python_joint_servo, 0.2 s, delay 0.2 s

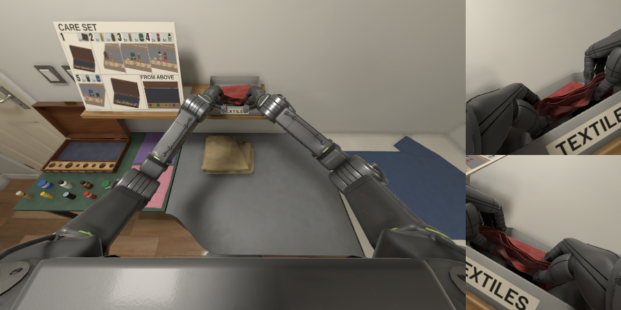R joints 53 25 -54 86 12 -43 62, 698 -59 391, 49 34 -80, 86 0 52, 0, tips 13 31 106, 21 42 106, 4 44 106, -10 37 102, -23 40 92. L joints 43 14 -36 84 10 -45 43, 699 43 391, 49 -34 -80, -85 0 -52, 0, tips 13 -35 103, 16 -47 105, 4 -45 105, -11 -42 102, -23 -43 92. Torso joints 875. Base. Head 0 54. Camera 128 0 795, 58 0 -82, 0 -100 0
right.servo_j([0.916, 0.435, -0.936, 1.494, 0.206, -0.748, 1.082])
right.gripper.move(0.000)
right.move_thumb(0.013, 0.031, 0.106)
right.move_index(0.021, 0.042, 0.106)
right.move_middle(0.004, 0.044, 0.106)
right.move_ring(-0.010, 0.037, 0.102)
right.move_little(-0.023, 0.040, 0.092)
left.servo_j([0.754, 0.238, -0.627, 1.473, 0.177, -0.793, 0.752])
left.gripper.move(0.000)
left.move_thumb(0.013, -0.035, 0.103)
left.move_index(0.016, -0.047, 0.105)
left.move_middle(0.004, -0.045, 0.105)
left.move_ring(-0.011, -0.042, 0.102)
left.move_little(-0.023, -0.043, 0.092)
torso.move(0.875)
base.move(0.000, 0.000, 0.000)
head.move(0.002, 0.950)

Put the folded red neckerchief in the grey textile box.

right.servo_j([0.913, 0.434, -0.934, 1.494, 0.196, -0.742, 1.085])
right.move_thumb(0.013, 0.032, 0.104)
right.move_index(0.018, 0.049, 0.106)
right.move_middle(0.004, 0.051, 0.105)
right.move_ring(-0.011, 0.051, 0.103)
right.move_little(-0.024, 0.052, 0.093)
left.gripper.move(0.004)
left.move_thumb(0.013, -0.030, 0.103)
left.move_index(0.017, -0.050, 0.105)
left.move_middle(0.003, -0.051, 0.105)
left.move_ring(-0.011, -0.051, 0.102)
left.move_little(-0.024, -0.051, 0.092)
